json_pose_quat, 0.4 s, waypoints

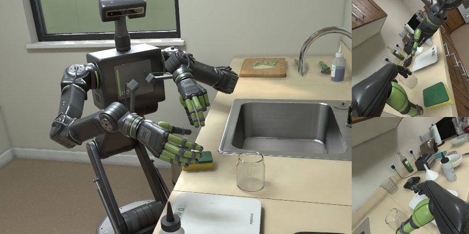R 739 -127 166, 32 88 -34, 94 -34 1, 96, tips 15 -12 123, 21 106 124, 4 106 125, -13 107 122, -28 104 102. L 587 -18 137, 37 3 -93, -89 31 -34, 85, tips 15 3 124, 24 -97 126, 6 -96 125, -10 -40 66, -21 -39 60. Camera 1451 -561 572, -81 45 -38, 51 86 -7
{"right": {"position": [0.739, -0.127, 0.166], "rotation": [0.326, -0.668, -0.474, -0.471], "gripper": 0.096, "thumb": [0.015, -0.012, 0.123], "index": [0.021, 0.106, 0.124], "middle": [0.004, 0.106, 0.125], "ring": [-0.013, 0.107, 0.122], "little": [-0.028, 0.104, 0.102]}, "left": {"position": [0.587, -0.018, 0.137], "rotation": [0.161, -0.579, 0.794, -0.099], "gripper": 0.085, "thumb": [0.015, 0.003, 0.124], "index": [0.024, -0.097, 0.126], "middle": [0.006, -0.096, 0.125], "ring": [-0.010, -0.040, 0.066], "little": [-0.021, -0.039, 0.060]}}

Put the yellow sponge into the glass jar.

{"right": {"position": [0.740, -0.126, 0.164], "rotation": [0.331, -0.665, -0.475, -0.471]}, "left": {"position": [0.598, -0.044, 0.081], "rotation": [0.277, -0.501, 0.814, 0.098], "middle": [0.006, -0.096, 0.126]}}
